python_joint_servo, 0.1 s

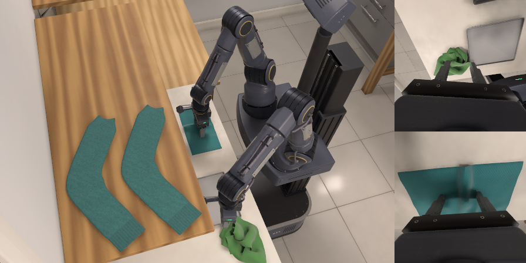R joints -39 34 -25 122 -10 33 28, 359 -108 14, 0 0 -100, -2 -100 0, 77. L joints -34 25 -66 93 5 67 -45, 426 375 162, 0 0 -100, -27 -96 0, 49. Torso joints 463. Base. Camera 725 866 1466, -20 -54 -82, -95 30 3
right.servo_j([-0.689, 0.591, -0.430, 2.133, -0.181, 0.577, 0.489])
right.gripper.move(0.077)
left.servo_j([-0.596, 0.432, -1.158, 1.623, 0.094, 1.166, -0.790])
left.gripper.move(0.049)
torso.move(0.463)
base.move(0.000, 0.000, 0.000)

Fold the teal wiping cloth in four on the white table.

right.servo_j([-0.686, 0.595, -0.429, 2.134, -0.179, 0.571, 0.488])
right.gripper.move(0.067)
left.servo_j([-0.596, 0.432, -1.158, 1.623, 0.094, 1.167, -0.790])
